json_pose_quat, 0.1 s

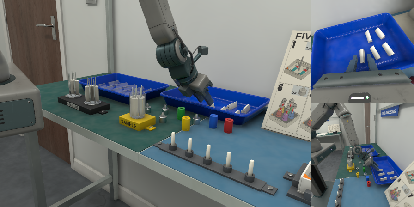R 677 -73 41, 69 6 -72, 7 -100 -2, 30. Base. Camera 71 -678 304, 53 79 -31, 83 -56 2
{"arm": {"position": [0.677, -0.073, 0.041], "rotation": [0.020, -0.927, -0.028, -0.374], "gripper": 0.030}, "base": [0.000, 0.000, 0.000]}

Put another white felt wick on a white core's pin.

{"arm": {"position": [0.676, -0.072, 0.025], "rotation": [0.019, -0.927, -0.031, -0.374], "gripper": 0.022}}
